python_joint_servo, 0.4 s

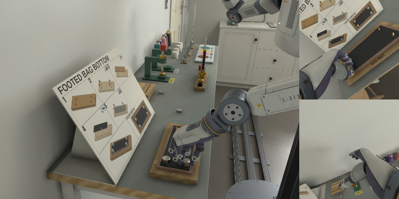R joints 39 63 4 116 -113 84 -91, 544 -362 459, 49 66 -57, 75 -65 -11, 96, tips 15 -12 123, 21 106 124, 4 106 125, -13 107 122, -28 104 102. L joints 57 80 -87 98 77 -25 4, 503 431 43, 0 0 -100, -95 31 0, 14, tips 16 -32 125, 24 -60 126, 6 -62 126, -10 -43 56, -22 -42 51. Torso joints 782. Base. Camera 576 1036 515, 5 -90 -43, -100 -6 2
right.servo_j([0.681, 1.107, 0.066, 2.033, -1.974, 1.467, -1.588])
right.gripper.move(0.096)
right.move_thumb(0.015, -0.012, 0.123)
right.move_index(0.021, 0.106, 0.124)
right.move_middle(0.004, 0.106, 0.125)
right.move_ring(-0.013, 0.107, 0.122)
right.move_little(-0.028, 0.104, 0.102)
left.servo_j([0.998, 1.396, -1.512, 1.707, 1.337, -0.440, 0.075])
left.gripper.move(0.014)
left.move_thumb(0.016, -0.032, 0.125)
left.move_index(0.024, -0.060, 0.126)
left.move_middle(0.006, -0.062, 0.126)
left.move_ring(-0.010, -0.043, 0.056)
left.move_little(-0.022, -0.042, 0.051)
torso.move(0.782)
base.move(0.000, 0.000, 0.000)

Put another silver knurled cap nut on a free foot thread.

right.servo_j([0.686, 1.107, 0.061, 2.032, -1.975, 1.467, -1.587])
left.servo_j([1.017, 1.347, -1.493, 1.528, 2.027, -0.602, -0.923])
left.gripper.move(0.000)
left.move_thumb(0.014, -0.043, 0.122)
left.move_index(0.024, -0.056, 0.125)
left.move_middle(0.006, -0.054, 0.123)
left.move_ring(-0.010, -0.043, 0.057)
left.move_little(-0.021, -0.042, 0.052)
